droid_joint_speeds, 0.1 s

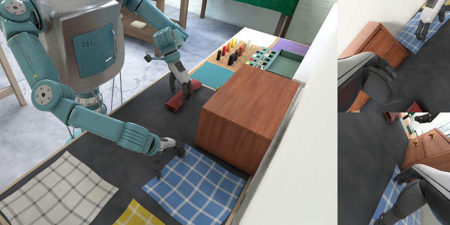R joints 66 17 -45 46 80 -62 -88, 660 -143 16, 34 2 -94, 3 100 3, 96, tips 15 -10 123, 21 104 124, 4 104 125. L joints 60 25 -57 112 27 -95 56, 521 83 113, 0 0 -100, -100 9 0, 36, tips 15 -22 125, 21 -72 125, 4 -72 125. Torso joints 275. Base. Camera 925 -550 687, -43 61 -67, 78 62 6

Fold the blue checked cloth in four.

[-0.01, -0.02, 0.01, -0.05, 0.00, 0.02, -0.04, 0.00, 0.000, 0.000, 0.000, 0.000, 0.000, 0.000, 0.000, 0.000, 0.000, 0.00, 0.00, 0.00, 0.00, 0.00, 0.00, 0.00, 0.63, 0.000, 0.000, 0.000, 0.000, 0.000, 0.000, 0.000, 0.000, 0.000, 0.000, 0.000, 0.000, 0.00]
